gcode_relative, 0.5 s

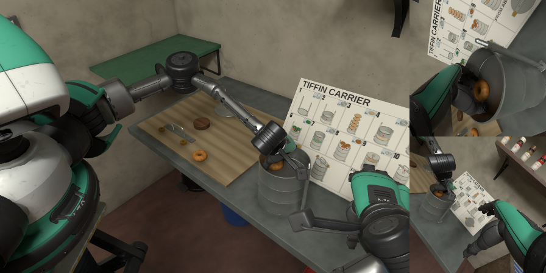R 651 38 278, 8 38 -92, 20 90 39, 96, tips 15 -12 123, 21 106 124, 4 106 125, -13 107 122, -28 104 102. L 528 315 132, -31 30 -91, -69 -73 -1, 39, tips 15 -10 124, 15 -83 126, 7 -43 73, -10 -40 64, -21 -39 58. Base. Camera 483 -313 706, -19 78 -60, 98 16 -10

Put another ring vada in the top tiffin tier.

T2 G91 G1 X0.3 Y-0.9 Z39.2 A0.0 B0.0 C0.0 S38.6
T2 M100 (middle) 0.0 -0.1 1.1
T2 M100 (little) -0.3 0.2 1.2
